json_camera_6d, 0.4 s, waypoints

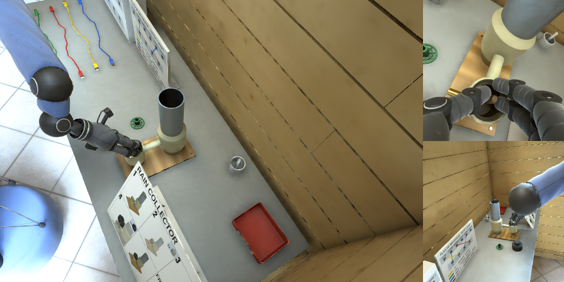R -271 13 903, 49 23 84, 71 46 -53, 2, tips 0 -15 176, 15 8 177, -15 12 178. Base. Camera 971, 12 -49 -87
{"arm": {"position": [-0.271, 0.013, 0.903], "rotation": [0.512, -0.857, -0.060, 0.709, 0.461, -0.534], "gripper": 0.002, "thumb": [0.000, -0.015, 0.176], "index": [0.015, 0.008, 0.177], "middle": [-0.015, 0.012, 0.178]}, "base": [0.000, 0.000, 0.000]}

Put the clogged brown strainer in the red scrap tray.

{"arm": {"position": [-0.269, 0.000, 0.880], "rotation": [0.512, -0.857, -0.060, 0.709, 0.461, -0.534], "gripper": 0.000, "thumb": [0.000, -0.011, 0.174], "index": [0.015, 0.008, 0.176], "middle": [-0.015, 0.008, 0.176]}, "base": [0.000, 0.000, 0.000]}
